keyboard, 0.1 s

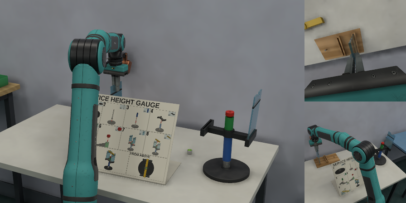R -171 663 2047, 0 100 0, -90 0 43, 5. Camera 840, 0 34 94, 100 0 0

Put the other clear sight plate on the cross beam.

> r3 x5
